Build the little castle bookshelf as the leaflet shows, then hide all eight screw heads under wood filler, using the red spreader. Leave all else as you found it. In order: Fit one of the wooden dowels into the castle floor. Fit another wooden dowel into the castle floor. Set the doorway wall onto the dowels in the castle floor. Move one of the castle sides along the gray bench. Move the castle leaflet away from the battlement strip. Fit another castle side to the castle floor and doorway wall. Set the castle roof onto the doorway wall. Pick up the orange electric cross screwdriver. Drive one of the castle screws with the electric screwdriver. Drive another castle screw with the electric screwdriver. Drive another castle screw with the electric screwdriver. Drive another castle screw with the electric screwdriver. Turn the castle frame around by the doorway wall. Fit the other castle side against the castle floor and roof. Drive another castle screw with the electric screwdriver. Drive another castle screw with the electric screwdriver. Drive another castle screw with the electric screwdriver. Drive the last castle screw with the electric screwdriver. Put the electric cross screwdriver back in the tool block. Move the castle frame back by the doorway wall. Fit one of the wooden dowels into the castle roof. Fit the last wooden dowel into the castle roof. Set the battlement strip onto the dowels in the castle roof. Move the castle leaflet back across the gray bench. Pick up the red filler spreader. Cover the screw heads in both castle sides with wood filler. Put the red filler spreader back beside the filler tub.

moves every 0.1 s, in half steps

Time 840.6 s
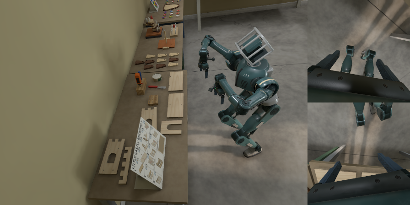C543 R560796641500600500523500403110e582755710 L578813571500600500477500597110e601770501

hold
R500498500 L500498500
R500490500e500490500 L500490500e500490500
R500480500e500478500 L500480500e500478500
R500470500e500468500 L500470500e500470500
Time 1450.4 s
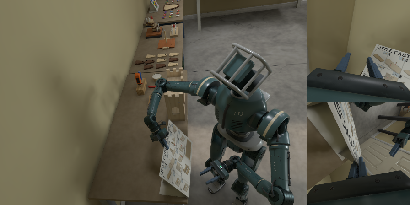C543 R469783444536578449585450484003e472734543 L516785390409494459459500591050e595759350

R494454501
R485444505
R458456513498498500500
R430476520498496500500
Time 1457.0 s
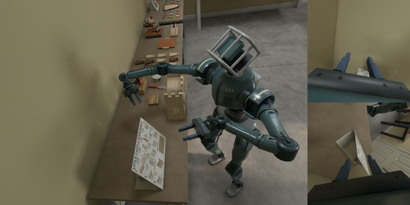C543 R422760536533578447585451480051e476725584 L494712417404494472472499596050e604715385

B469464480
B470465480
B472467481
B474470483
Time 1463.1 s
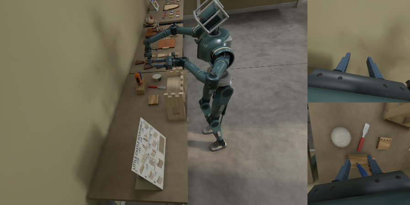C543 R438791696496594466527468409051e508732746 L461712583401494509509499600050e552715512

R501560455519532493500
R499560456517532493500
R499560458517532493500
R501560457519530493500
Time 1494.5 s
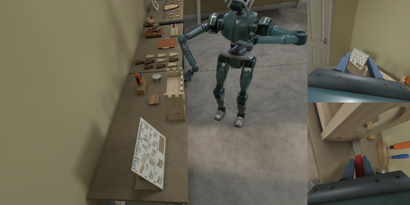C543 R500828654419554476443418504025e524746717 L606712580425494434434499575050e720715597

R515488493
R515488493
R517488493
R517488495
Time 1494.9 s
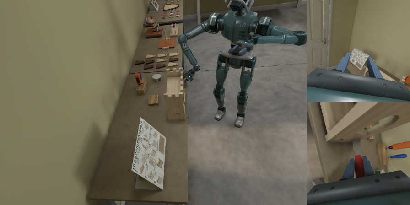C543 R504825654419554476443418504025e524746717 L606712580425494434434499575050e720715597

R517488505
R519488517496496501500
R515490530492492501500
R513492530492488501500
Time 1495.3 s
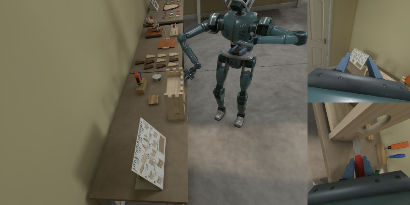C543 R507823658420553471443418505025e523745721 L606712580425494434434499575050e720715597

R508496521494490501500
hold
hold
hold
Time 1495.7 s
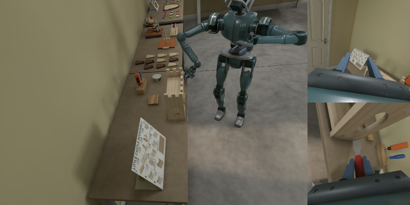C543 R508823659421552467444418505025e522744725 L606712580425494434434499575050e720715597

R490496510499504496500
R475490522497510492500
R454480540494516489500
R436472555491524483500
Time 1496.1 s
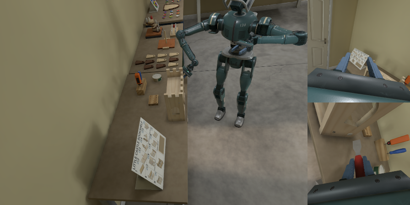C543 R501820666422556472439422512025e521741731 L606712580425494434434499575050e720715597

R426468563488528480500
R424468566488528480500
R426470563488528480500
R430470563488530480500
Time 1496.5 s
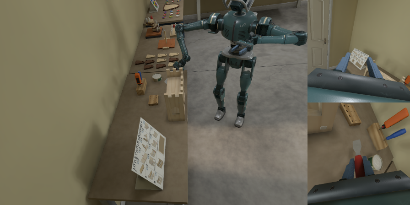C543 R485813679427566483432434533025e521734747 L606712580425494434434499575050e720715597

R433472560488530480500
R436474555488530478500
R442476552488530478500
R450478549488528480500
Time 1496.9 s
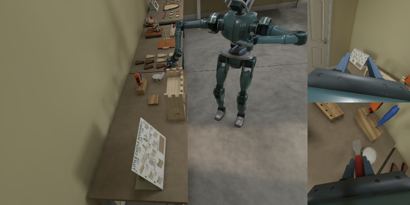C543 R472808691436576492432449554025e524730758 L606712580425494434434499575050e720715597

R455480544488528480500
R460482541488530480500
R466484536488530480500
R471488533488530478500
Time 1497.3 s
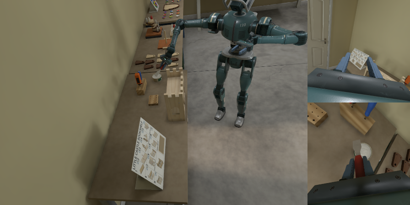C543 R464804700447585497439465572025e525728762 L606712580425494434434499575050e720715597

R476490528488528478500
R482492525490528477500
R485494521490530479500
R491496518488530480500
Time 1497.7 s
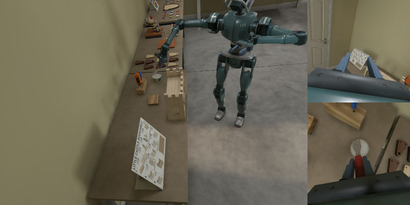C543 R460802705462592499452481586025e525728761 L606712580425494434434499575050e720715597

R494498515488528480500e494494491
R496498513488528478500e496494489
R500498510488528480500e494498487
R501500508491526481500e496498489
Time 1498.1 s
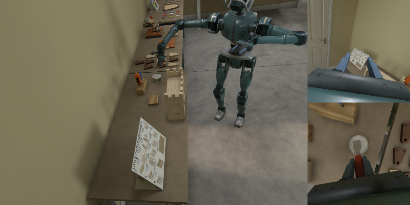C543 R459802707476597497470495595025e524727759 L606712580425494434434499575050e720715597

R501500506493520485500
R501500504494512491500
R500500502497506496500
hold
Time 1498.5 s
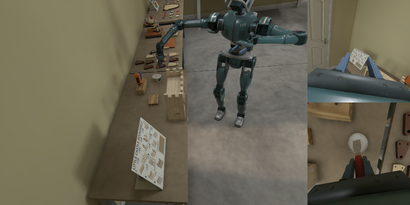C543 R459802708482598495477500597025e524727757 L606712580425494434434499575050e720715597

hold
hold
R500512502
R500528502
R500542502
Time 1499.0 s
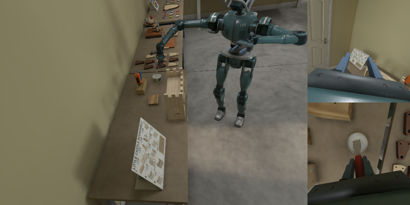C543 R459805708482598496477500597025e523728757 L606712580425494434434499575050e720715597

R502544502
R509532503
R515518504
R519510505
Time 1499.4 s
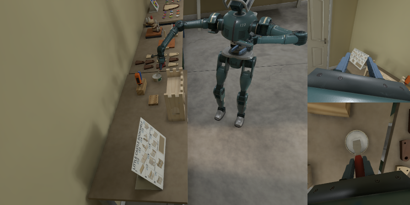C543 R461812709481598496477500597025e523729756 L606712580425494434434499575050e720715597

R521506505500500498500
R523504506
R521500505
R515480504
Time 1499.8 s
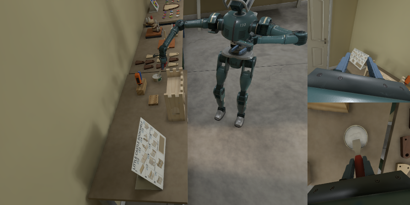C543 R465813710482598495477500597025e525729760 L606712580425494434434499575050e720715597

R509460503
R506456501
R504470501
R500484500
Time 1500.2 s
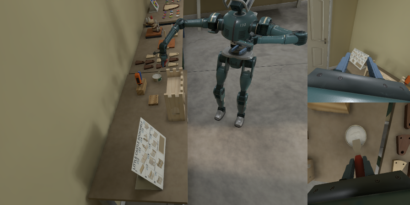C543 R467805710482598495477500597025e526728764 L606712580425494434434499575050e720715597

hold
hold
hold
R503500491503496504500
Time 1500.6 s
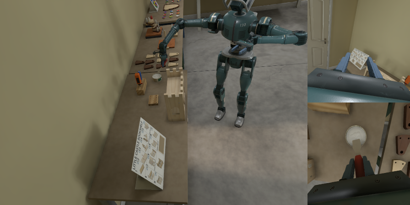C543 R467804710482598496477500597025e526727764 L606712580425494434434499575050e720715597

R507500481505490505500
R514498463508484511500
R518496450511478516500
R521498444511474518500
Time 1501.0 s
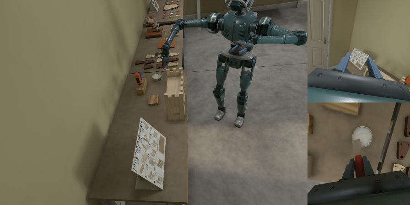C543 R470804701473596499465491593025e525727761 L606712580425494434434499575050e720715597

R521500446514472520500
R522504450514472520500
R523506454514472520500e489494473
R524508459514472520500
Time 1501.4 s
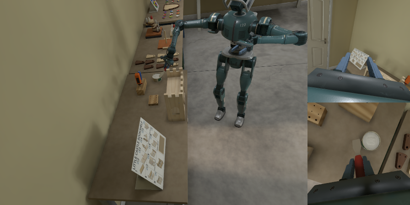C543 R475805691459591502449475582025e523727755 L606712580425494434434499575050e720715597

R522508464514472520500
R524514472514472520500
R524516474512470520500
R527520477514472520500
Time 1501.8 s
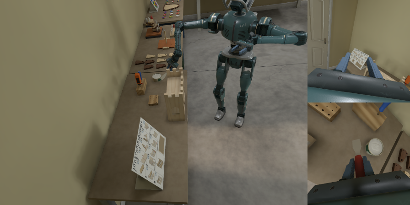C543 R480808685445584500438459567025e522728751 L606712580425494434434499575050e720715597

R529522479514472520500
R533524478514472520500
R537526478514472520500
R544528472514472520500
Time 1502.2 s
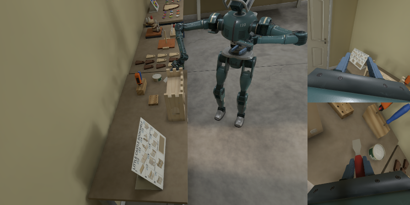C543 R487814680434575496433443548025e521731745 L606712580425494434434499575050e720715597

R549528467514472520500
R558530462514472520500
R564532459514472520500
R569532452514472520500
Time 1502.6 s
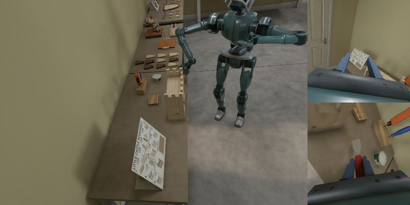C543 R500820671425565488435429527025e520737734 L606712580425494434434499575050e720715597

R572534447514472520500e512544425
R574532445513474518500e518548426
R572530447511476516500e522546429
R554522460508482513500
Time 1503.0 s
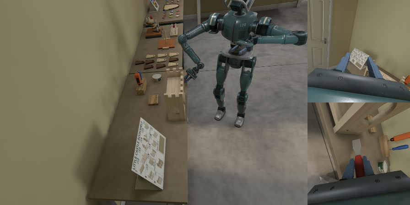C543 R515827660420556479442419509025e524746718 L606712580425494434434499575050e720715597

R534514476506488509500
R516506489503494504500
hold
hold
hold
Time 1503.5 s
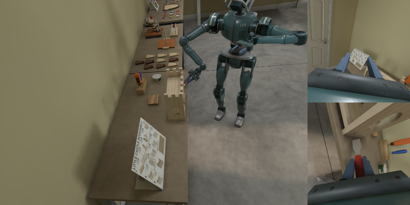C543 R518828658419554477444418505025e526749713 L606712580425494434434499575050e720715597

hold
R496500487
R494502475
R497500472
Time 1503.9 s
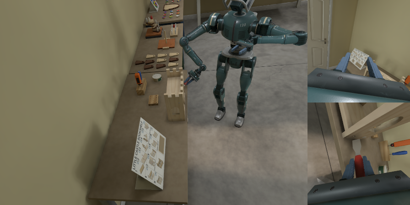C543 R517829655419554477444417505025e527749711 L606712580425494434434499575050e720715597

R502498477
R508494485
R513490492
R515488493
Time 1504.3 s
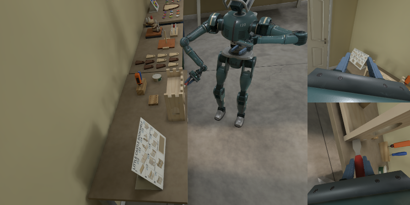C543 R519827652419554478444418505025e528750709 L606712580425494434434499575050e720715597

R515488493500498500500
R515488493
R515488495
R517486505498496500500
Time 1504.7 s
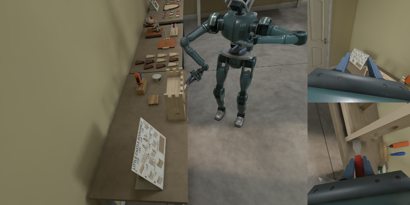C543 R522825652419554478443418504025e528749708 L606712580425494434434499575050e720715597

R519486517496494501500
R517490530492492501500
R516494532492488501500
R510496521494492501500
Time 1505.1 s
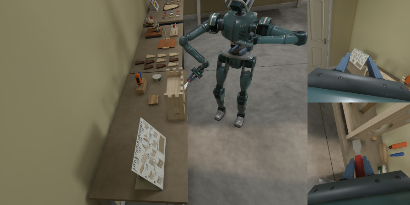C543 R526823657421553469444417504025e526748712 L606712580425494434434499575050e720715597

R503498508
R500500500500500500500
hold
R498498500 L500496500
